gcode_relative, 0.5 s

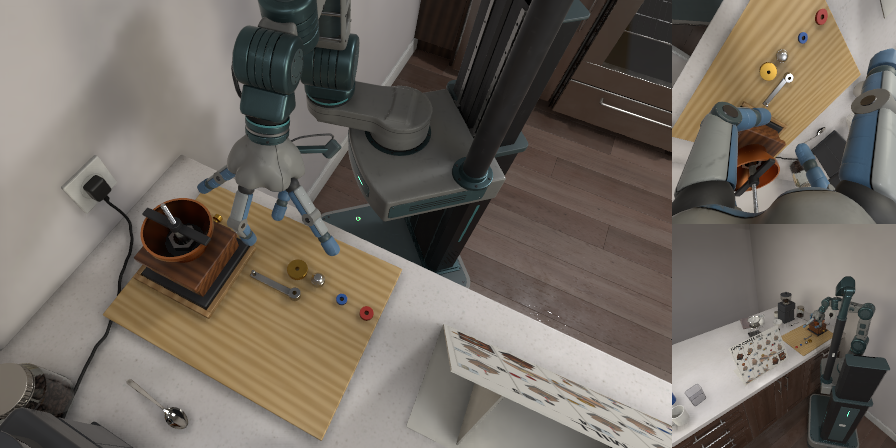R 401 283 1099, 20 30 -93, 66 66 36, 54, tips 0 -37 158, 124 0 138, 0 36 157, -124 0 138. Base. Camera 377 648 1699, -13 -49 -87, -97 24 1

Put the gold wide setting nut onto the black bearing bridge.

G91 G1 X-11.7 Y4.3 Z-67.5 A4.9 B13.9 C-36.1 S53.9
